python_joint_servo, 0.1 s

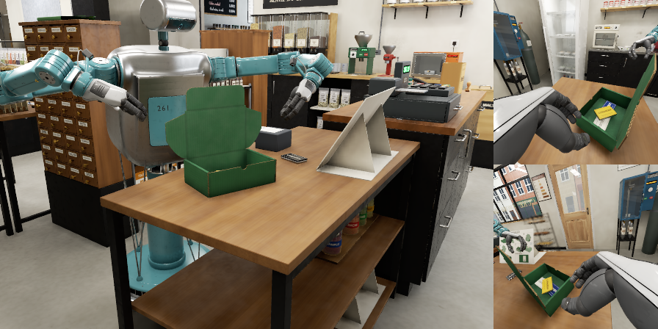R joints 80 75 -57 99 126 -63 18, 492 -273 244, -27 72 -64, 95 30 -7, 31, tips 15 24 125, 21 70 126, 4 70 125. L joints 111 55 -99 81 137 -62 -5, 547 215 204, -40 -50 -77, -83 55 7, 31, tips 15 -24 124, 21 -70 125, 4 -70 126. Torso joints 243. Base. Camera 1512 -651 425, -77 57 -30, 59 81 0
right.servo_j([1.395, 1.315, -0.989, 1.726, 2.207, -1.093, 0.322])
right.gripper.move(0.031)
right.move_thumb(0.015, 0.024, 0.125)
right.move_index(0.021, 0.070, 0.126)
right.move_middle(0.004, 0.070, 0.125)
left.servo_j([1.930, 0.963, -1.733, 1.408, 2.397, -1.075, -0.084])
left.gripper.move(0.031)
left.move_thumb(0.015, -0.024, 0.124)
left.move_index(0.021, -0.070, 0.125)
left.move_middle(0.004, -0.070, 0.126)
torso.move(0.243)
base.move(0.000, 0.000, 0.000)

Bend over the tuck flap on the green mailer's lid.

right.servo_j([1.339, 1.383, -0.992, 1.849, 2.264, -0.918, 0.429])
right.move_middle(0.004, 0.070, 0.126)
left.servo_j([1.952, 1.064, -1.766, 1.539, 2.458, -0.962, 0.015])
torso.move(0.244)
